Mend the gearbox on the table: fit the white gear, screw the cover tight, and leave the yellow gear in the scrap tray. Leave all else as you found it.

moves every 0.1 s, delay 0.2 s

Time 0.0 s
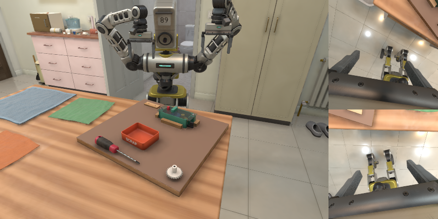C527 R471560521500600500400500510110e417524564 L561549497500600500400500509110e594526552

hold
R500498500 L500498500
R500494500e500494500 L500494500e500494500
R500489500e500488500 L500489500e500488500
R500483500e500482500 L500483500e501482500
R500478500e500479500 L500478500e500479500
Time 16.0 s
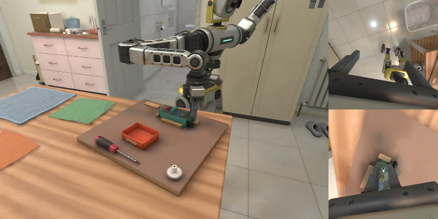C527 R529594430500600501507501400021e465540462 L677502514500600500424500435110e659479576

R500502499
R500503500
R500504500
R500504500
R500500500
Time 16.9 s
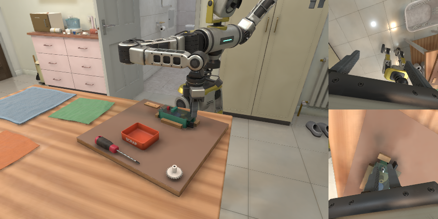C527 R529595429500600500507500400021e465540461 L677502514500600500424500435110e659479576

hold
R500500500500500500479
hold
hold
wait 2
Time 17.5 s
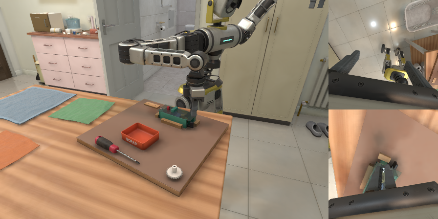C527 R529595429500600500507500400009e465540461 L677502514500600500424500435110e659479576

R499501500
R499501500500495500500
R499501500500477500500
R500501500500458500500
R500501501500448500500
R499501501500446500500
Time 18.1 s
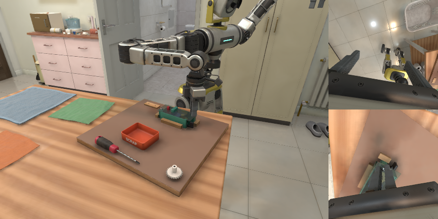C527 R529595429500600500529500404009e465539462 L677502514500600500424500435110e659479576

R499501501500446500500e500502502
R499501501500446500500
R500501500500446500500
R500501500500446500500
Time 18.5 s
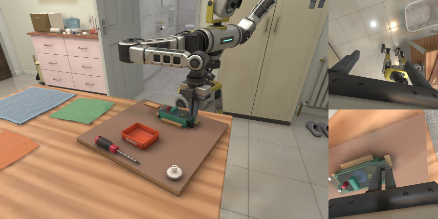C527 R529595429500600500583500444009e465539462 L677502514500600500424500435110e659479576

R499501500500447500500e500501502
R499501500500447500500
R499501500500446500500
R499501500500446500500
